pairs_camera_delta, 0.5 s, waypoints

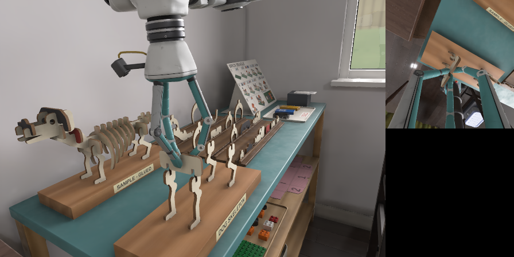R -22 57 462, 9 95 29, 55 -29 78, 7, tips 0 -6 199, 10 7 199, -9 7 199. Base. Camera 342, -5 -96 -29

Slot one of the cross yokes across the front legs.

position x=+0 y=+14 z=+4 rotation rx=+0.2 ry=+0.0 rz=-0.1 grip=-2 thumb thumb_x=+0 thumb_y=+18 thumb_z=-7 index index_x=-6 index_y=-13 index_z=-4 middle middle_x=+6 middle_y=-14 middle_z=-5 | base forward=+0 left=+0 turn_left=+0.0
